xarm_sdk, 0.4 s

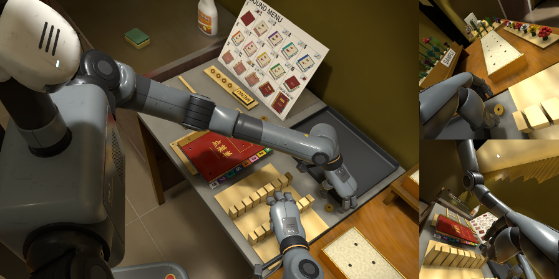R 477 21 171, 4 64 -77, 5 77 64, 12, tips 17 33 123, 25 61 125, 6 61 124, -14 61 121. L 692 76 54, 0 0 -100, -60 80 0, 41, tips 17 -18 123, 26 -76 125, 6 -75 125, -13 -40 67. Base. Camera 261 -396 1042, 8 61 -79, 99 -13 -1
right.set_servo_cartesian([477.3, 21.4, 171.3, 140.2, 0.0, 176.5])
right.set_gripper_position(106)
right.move_thumb(16.8, 32.6, 123.4)
right.move_index(24.8, 61.2, 124.8)
right.move_middle(5.6, 61.0, 124.4)
right.move_ring(-13.9, 61.4, 120.8)
left.set_servo_cartesian([692.4, 75.9, 54.3, 179.9, 0.3, -143.0])
left.set_gripper_position(365)
left.move_thumb(17.0, -17.6, 123.4)
left.move_index(26.1, -75.6, 124.8)
left.move_middle(5.6, -75.1, 124.5)
left.move_ring(-13.1, -40.4, 66.8)
base.move(0.0, 0.0, 0.0)

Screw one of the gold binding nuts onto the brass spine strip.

right.set_gripper_position(105)
right.move_thumb(16.8, 33.1, 123.3)
right.move_index(24.6, 61.8, 124.7)
right.move_middle(5.6, 60.3, 124.4)
right.move_ring(-13.4, 60.7, 120.7)
left.set_servo_cartesian([691.7, 75.2, 49.0, 179.8, 0.2, -143.4])
left.set_gripper_position(349)
left.move_thumb(17.0, -18.7, 123.5)
left.move_index(26.0, -74.9, 124.2)
left.move_middle(5.6, -75.3, 124.3)
left.move_ring(-13.2, -40.4, 66.6)
